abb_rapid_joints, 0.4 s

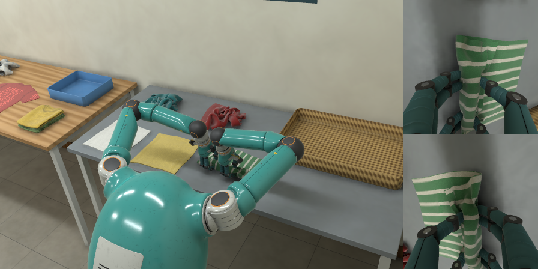R joints 126 53 -83 118 82 -86 -79, 486 -54 26, 31 -4 -95, -94 12 -31, 19, tips 0 -17 144, 12 18 146, -12 19 147. L joints 129 55 -86 117 -98 78 85, 499 49 28, 31 -4 -95, 94 -11 32, 29, tips 0 23 145, 12 -24 147, -12 -22 146. Torso joints 334. Base. Camera -703 -715 1153, 69 46 -56, 50 -86 -10
T_ROB_R: MoveAbsJ [126.1,53.1,-82.6,118.3,81.6,-85.6,-78.9], vmax, fine, tool0;
T_ROB_R: g_MoveTo 18.9;
T_ROB_R: Set_thumb [0.0,-17.4,143.9];
T_ROB_R: Set_index [11.5,17.8,146.1];
T_ROB_R: Set_middle [-11.5,19.3,146.6];
T_ROB_L: MoveAbsJ [128.6,55.4,-86.2,117.3,-97.5,78.0,85.0], vmax, fine, tool0;
T_ROB_L: g_MoveTo 28.8;
T_ROB_L: Set_thumb [0.0,22.8,145.0];
T_ROB_L: Set_index [11.5,-23.8,146.5];
T_ROB_L: Set_middle [-11.5,-22.3,146.1];
Set_torso [334.0];
Set_base [0.0,0.0,0.0];

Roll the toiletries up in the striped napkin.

T_ROB_R: MoveAbsJ [126.1,53.1,-82.6,118.3,81.6,-85.6,-78.8], vmax, fine, tool0;
T_ROB_R: g_MoveTo 3.5;
T_ROB_R: Set_thumb [0.0,-10.3,142.5];
T_ROB_R: Set_index [11.5,12.8,145.1];
T_ROB_R: Set_middle [-11.5,11.2,144.6];
T_ROB_L: MoveAbsJ [128.5,55.4,-86.2,117.3,-97.6,77.9,85.0], vmax, fine, tool0;
T_ROB_L: g_MoveTo 13.8;
T_ROB_L: Set_thumb [0.0,14.9,142.9];
T_ROB_L: Set_index [11.5,-17.0,145.1];
T_ROB_L: Set_middle [-11.5,-17.8,145.0];
Set_base [0.0,0.2,0.0];
